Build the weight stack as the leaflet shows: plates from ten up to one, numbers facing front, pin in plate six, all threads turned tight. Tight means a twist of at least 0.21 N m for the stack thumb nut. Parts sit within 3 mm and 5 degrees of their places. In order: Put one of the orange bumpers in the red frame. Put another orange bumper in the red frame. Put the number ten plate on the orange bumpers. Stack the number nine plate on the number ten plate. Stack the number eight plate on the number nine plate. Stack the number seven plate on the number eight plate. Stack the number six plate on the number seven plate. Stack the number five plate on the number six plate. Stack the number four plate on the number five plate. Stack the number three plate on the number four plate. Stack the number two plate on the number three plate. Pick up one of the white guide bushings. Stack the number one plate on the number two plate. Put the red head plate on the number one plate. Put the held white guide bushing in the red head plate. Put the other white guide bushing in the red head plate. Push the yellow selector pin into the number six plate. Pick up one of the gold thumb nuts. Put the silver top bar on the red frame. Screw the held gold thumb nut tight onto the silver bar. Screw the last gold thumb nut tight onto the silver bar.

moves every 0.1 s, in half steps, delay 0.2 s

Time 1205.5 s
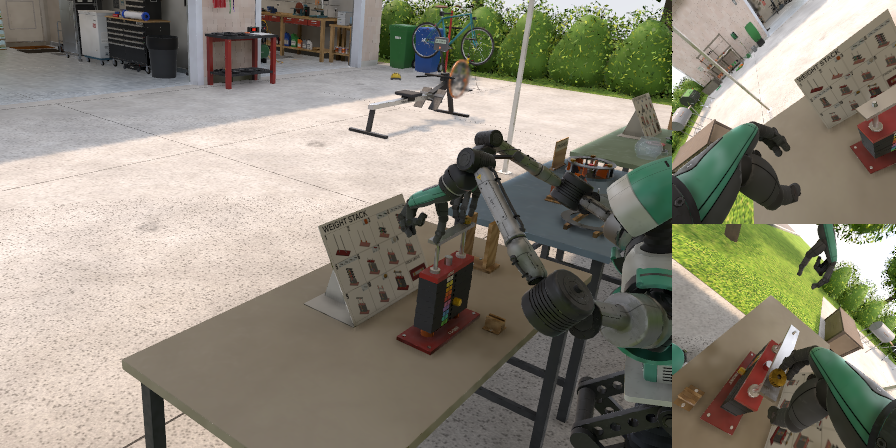C521 R595647649499600500437499422051t515517625i525587626m507578625r490540566l479539560e681638684 L553633570500600501582500443048t515485624i524422626m506422625r490459566l479461560e602629491

R566498501i501482500
R567496467i504481499m501501500
R556498440i506485499
R516498443i501499500m501502500
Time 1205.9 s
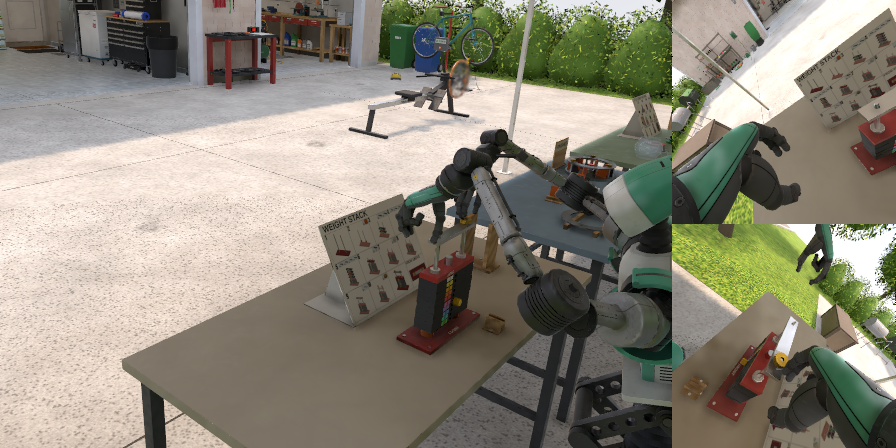C521 R602647654499600499435499424045t515516625i521577626m506576626r490540566l479539560e687639687 L552633572501600500582500442048t515485624i524422626m506422625r490459566l479461560e602629491

R479502456i500506501
R451502482i500508501e461486483
R443502510
R449498538
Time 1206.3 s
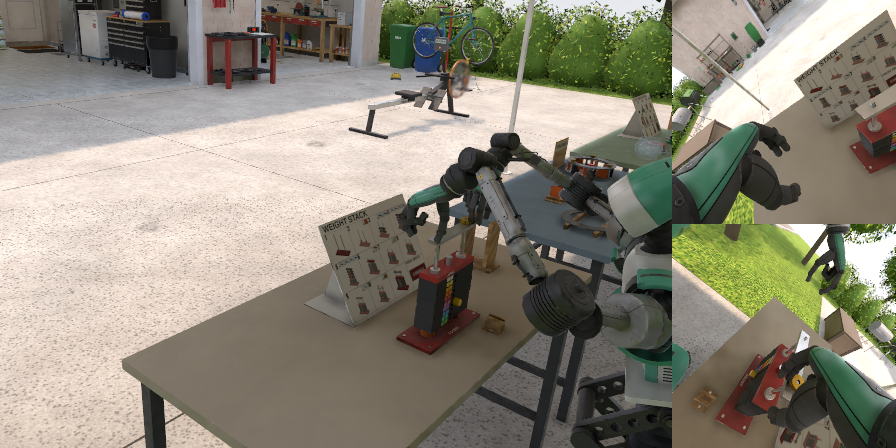C521 R604647643499600500437499423044t515516625i523574625m507577625r490540566l479539560e688639688 L554633571500600501582500443048t515485624i524422626m506422625r490459566l479461560e602629491

R462500553m498495499
R481500543m499495499
R494500526i499492499
Ri499490499m501500500
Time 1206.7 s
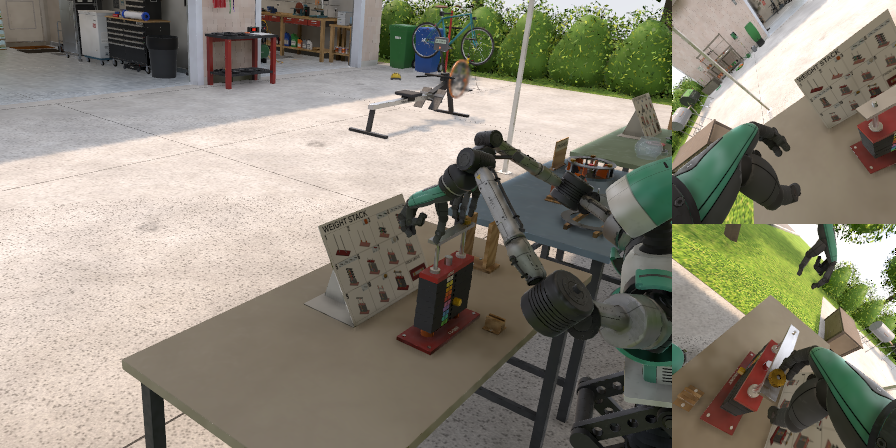C521 R594647649499600500437499422050t515516625i524585626m506577625r490540566l479539560e680638684 L553633571500600501582500443048t515485624i524422626m506422625r490459566l479461560e602629491

Ri500489499m500501500
Ri500488499
Ri500488499
R508498507i500488499
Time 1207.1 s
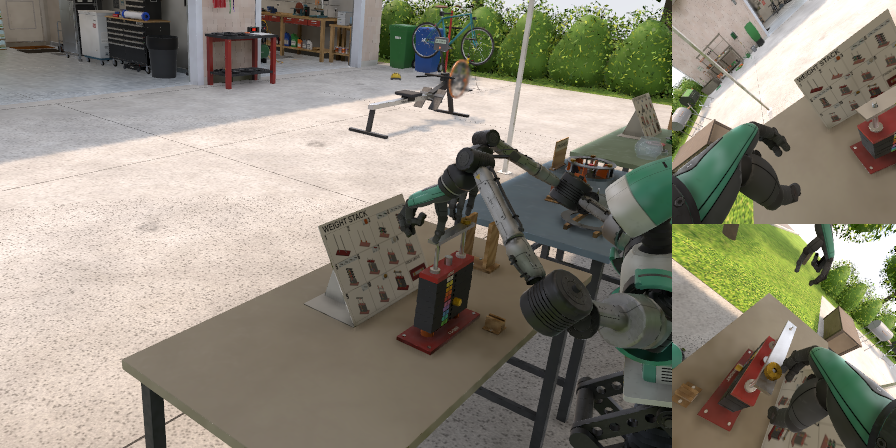C521 R594647650499600500436499423048t515516625i523582625m506577625r490540566l479539560e680638684 L553633571500600501582500443048t515485624i524422626m506422625r490459566l479461560e602629491

R511498511i500488499
R513498513
R515498513i501489498
R517498509
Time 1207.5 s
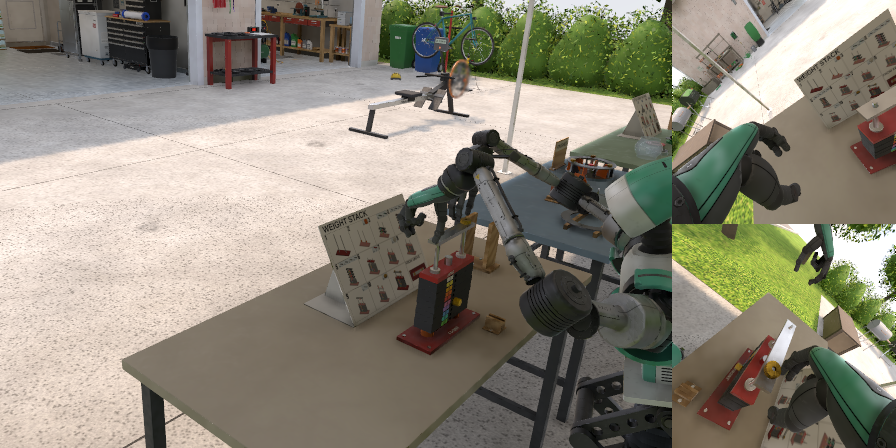C521 R594647651499600500436499423046t515516625i522578625m506578625r490540566l479539560e681638684 L553633571501600501582500443048t515485624i524422626m506422625r490459566l479461560e602629491

R518498505i502496499
R516496503i502499500
R516496503i502503501
R516498501500498500500i502505501
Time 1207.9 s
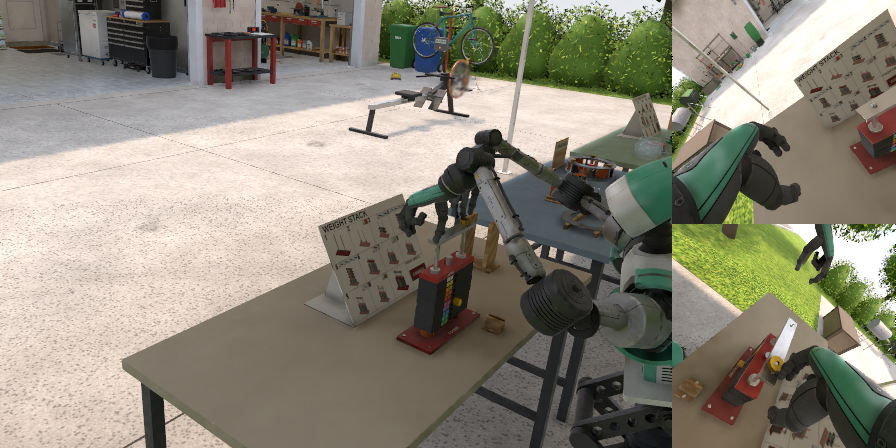C521 R597647653499600500436499423042t515516625i523569624m506578625r490540566l479539560e683639685 L553633571500600501582500442048t515485624i524422626m506422625r490459566l479461560e602629491

R514500499i501507502
R512500497i501507501
R512500495i501508501
R512500495i501508501
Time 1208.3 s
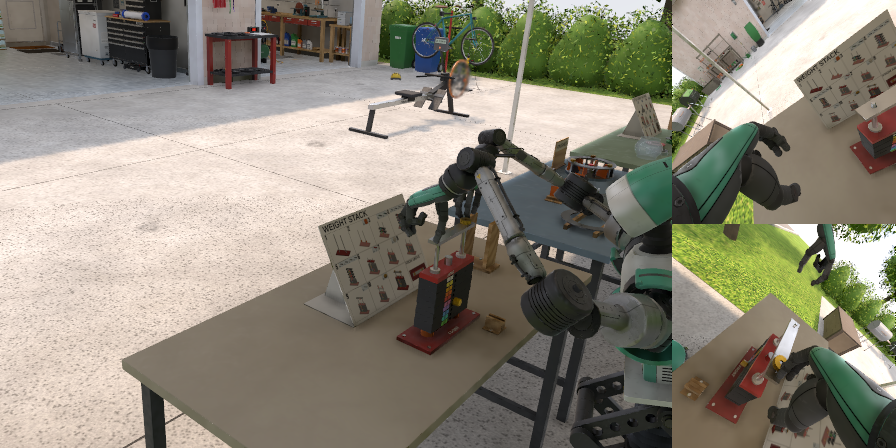C521 R599647653499600500437499423043t515517625i524571625m506578625r490540566l479539560e685639686 L553633571500600501582500442048t515485624i524422626m506422625r490459566l479461560e602629491

R513500493i501508501
R513500491i501508501
R511500491i501508500
R509500489i500507500
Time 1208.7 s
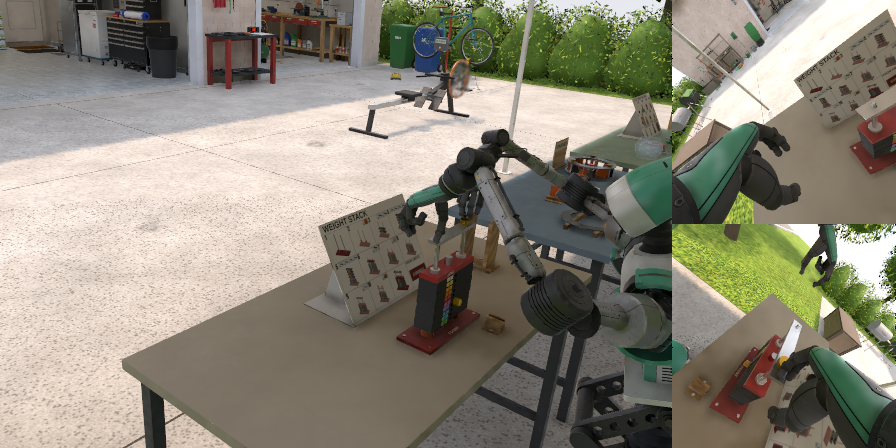C521 R602647653499600500437499423044t515517625i524575625m506577625r490540566l479539560e686639687 L553633571500600501582500443048t515485624i524422626m506422625r490459566l479461560e602629491

R509500487m501501501
R509500487
R509500487m502504501
R507502484m502506501
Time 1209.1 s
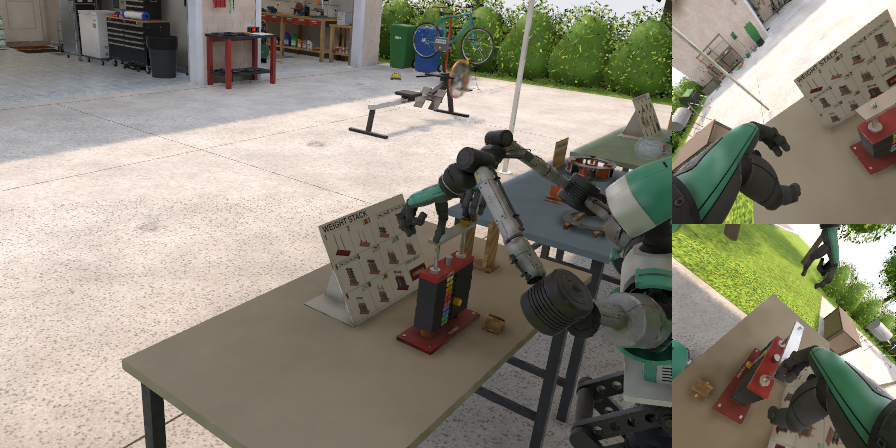C521 R604647652498600500436499423045t515517625i524579625m505574624r490540566l479539560e688640688 L553633571500600500582500443048t515485624i524422626m506422625r490459566l479461560e602629491

R505502484i500497500m502507502
R503502484i500496500m501509502
R501502484i500496500m501510503
R501504484m501512503e504494500
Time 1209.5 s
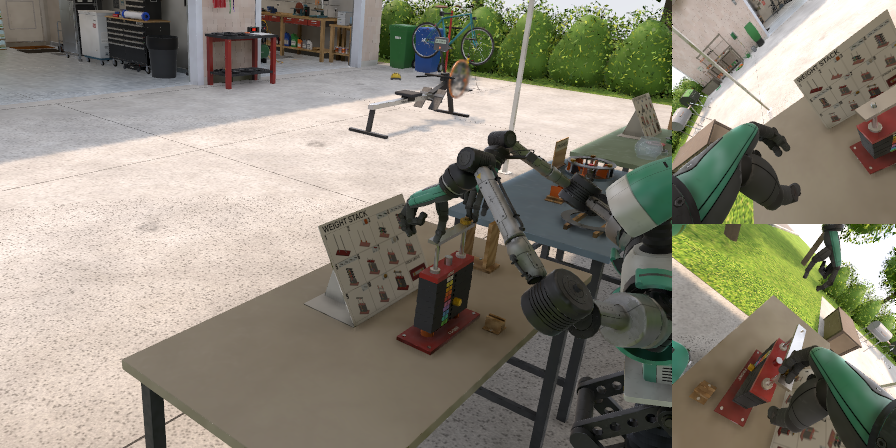C521 R605647649498600500437499423044t515517625i524580626m507572624r490540566l479539560e689640688 L554632571500600500582500443048t515485624i524422626m506422625r490459566l479461560e602629491

R497504484m501513503
R495504486m500514503
R491504485m500514502
R489504487m499515502
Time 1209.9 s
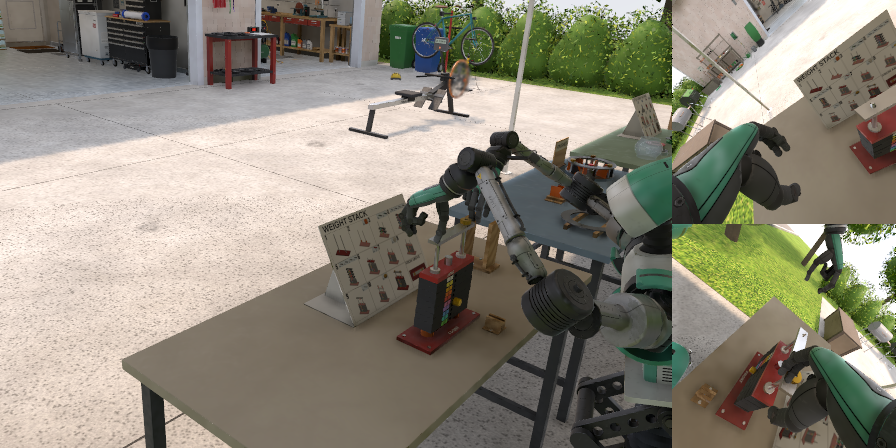C521 R606646646498600500437499422044t515516625i524578626m507573625r490540566l479539560e689639688 L554632571500600501582500443048t515485624i524422626m506422625r490459566l479461560e602629491

R485504489
R484504493m498511501
R482504497
R484502499m498503500
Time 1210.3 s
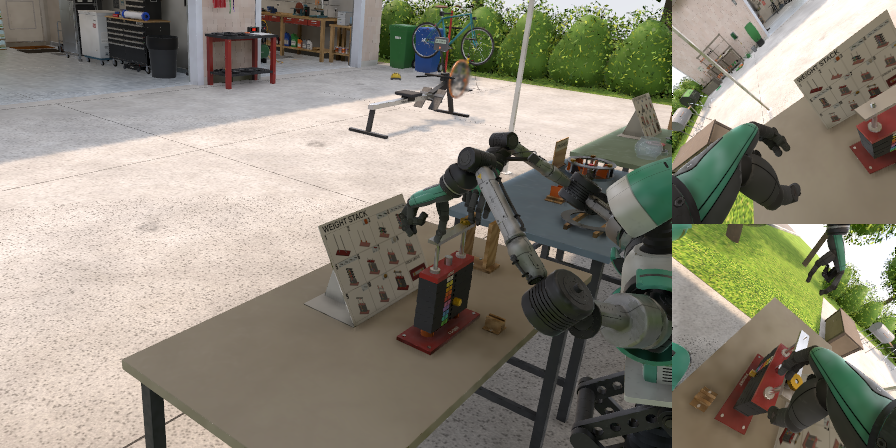C521 R605647644499600500437499422048t515516625i524578626m508581626r490540566l479539560e688639688 L554632571500600501582500443048t515485624i524422626m506422625r490459566l479461560e602629491

R486500499m499498500
R490498499m499495499
R490498501m500493499
R490500503m500492499
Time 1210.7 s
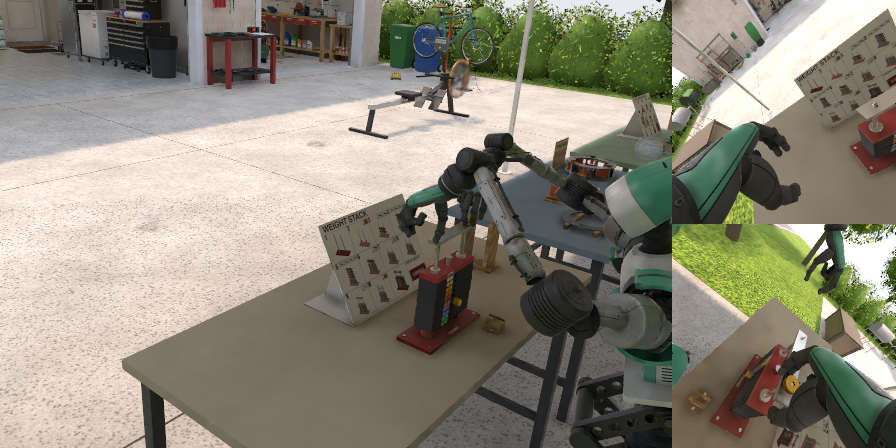C521 R601647643499600500437499422051t515516625i524578626m506587627r490540566l479539560e685639687 L553633571500600501582500443048t515485624i524422626m506422625r490459566l479461560e602629491

R488500505m500492499
R487500507m499491499
R489500507m499491499
R491500509m500491498
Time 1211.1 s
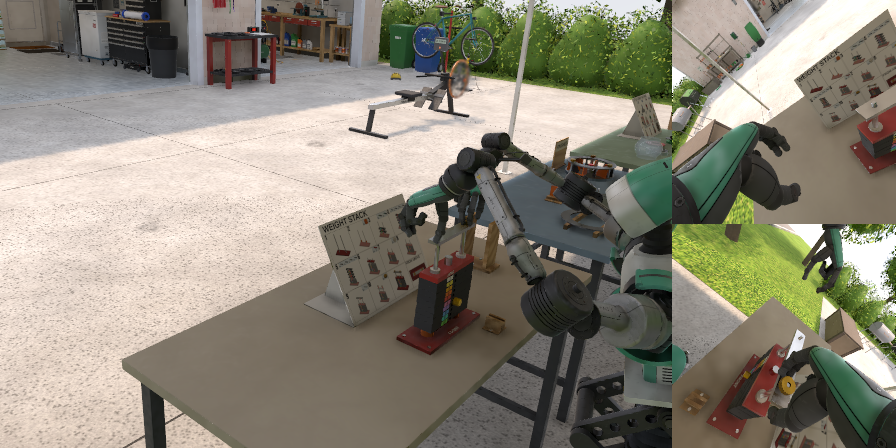C521 R599647644499600500437499422049t515516625i524578626m506583626r490540566l479539560e684638686 L553632571500600501582500443048t515485624i524422626m506422625r490459566l479461560e602629491

R493500510m500491498
R493500512m500491498
R491498513i499498500
R491498513m500492498
